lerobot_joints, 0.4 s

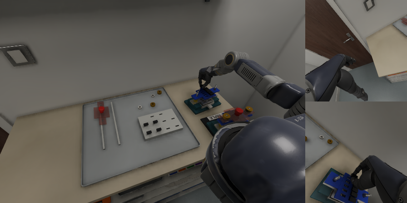R joints 91 86 -90 66 97 -51 -18, 458 -628 133, 3 -2 -100, 98 -19 3, 0, tips 16 36 124, 17 57 125, 7 45 63, -10 43 56, -22 42 51. L joints 94 89 -44 98 93 -99 4, 368 450 347, 0 0 -100, -100 0 0, 96, tips 15 12 123, 21 -106 124, 4 -106 125, -13 -107 122, -28 -104 102. Torso joints 602. Base. Head -34 44. Camera 100 -47 607, 59 -41 -70, -57 -83 0
{"right_j1.pos": 90.8, "right_j2.pos": 86.2, "right_j3.pos": -89.7, "right_j4.pos": 66.0, "right_j5.pos": 96.7, "right_j6.pos": -51.1, "right_j7.pos": -17.9, "right_grip.pos": 0, "right_thumb_x.pos": 16.1, "right_thumb_y.pos": 35.6, "right_thumb_z.pos": 123.9, "right_index_x.pos": 16.6, "right_index_y.pos": 56.6, "right_index_z.pos": 125.3, "right_middle_x.pos": 6.8, "right_middle_y.pos": 45.3, "right_middle_z.pos": 62.7, "right_ring_x.pos": -9.9, "right_ring_y.pos": 43.0, "right_ring_z.pos": 55.8, "right_little_x.pos": -21.8, "right_little_y.pos": 41.7, "right_little_z.pos": 50.7, "left_j1.pos": 94.2, "left_j2.pos": 88.8, "left_j3.pos": -44.2, "left_j4.pos": 98.0, "left_j5.pos": 92.9, "left_j6.pos": -98.7, "left_j7.pos": 4.2, "left_grip.pos": 100, "left_thumb_x.pos": 15.1, "left_thumb_y.pos": 12.0, "left_thumb_z.pos": 123.1, "left_index_x.pos": 21.1, "left_index_y.pos": -105.7, "left_index_z.pos": 124.2, "left_middle_x.pos": 4.0, "left_middle_y.pos": -106.2, "left_middle_z.pos": 125.3, "left_ring_x.pos": -12.5, "left_ring_y.pos": -106.9, "left_ring_z.pos": 121.5, "left_little_x.pos": -28.1, "left_little_y.pos": -104.4, "left_little_z.pos": 102.2, "t1.pos": 602.2, "forward.pos": 0.0, "left.pos": 0.0, "turn_left.pos": 0.0, "pan.pos": -34.4, "tilt.pos": 44.0}

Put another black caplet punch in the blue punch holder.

{"right_j1.pos": 90.7, "right_j2.pos": 84.9, "right_j3.pos": -90.1, "right_j4.pos": 65.8, "right_j5.pos": 95.9, "right_j6.pos": -50.3, "right_j7.pos": -18.2, "right_grip.pos": 0, "right_thumb_x.pos": 18.5, "right_thumb_y.pos": 46.7, "right_thumb_z.pos": 120.7, "right_index_x.pos": 17.8, "right_index_y.pos": 45.6, "right_index_z.pos": 122.0, "right_middle_x.pos": 6.8, "right_middle_y.pos": 44.5, "right_middle_z.pos": 63.1, "right_ring_x.pos": -10.0, "right_ring_y.pos": 43.2, "right_ring_z.pos": 55.7, "right_little_x.pos": -21.1, "right_little_y.pos": 41.0, "right_little_z.pos": 51.4, "left_j1.pos": 94.2, "left_j2.pos": 88.8, "left_j3.pos": -44.2, "left_j4.pos": 98.0, "left_j5.pos": 92.9, "left_j6.pos": -98.7, "left_j7.pos": 4.2, "left_grip.pos": 100, "left_thumb_x.pos": 15.1, "left_thumb_y.pos": 12.0, "left_thumb_z.pos": 123.1, "left_index_x.pos": 21.1, "left_index_y.pos": -105.7, "left_index_z.pos": 124.2, "left_middle_x.pos": 4.0, "left_middle_y.pos": -106.2, "left_middle_z.pos": 125.3, "left_ring_x.pos": -12.5, "left_ring_y.pos": -106.9, "left_ring_z.pos": 121.5, "left_little_x.pos": -28.1, "left_little_y.pos": -104.4, "left_little_z.pos": 102.2, "t1.pos": 602.2, "forward.pos": -0.1, "left.pos": -0.1, "turn_left.pos": 0.0, "pan.pos": -34.4, "tilt.pos": 44.0}
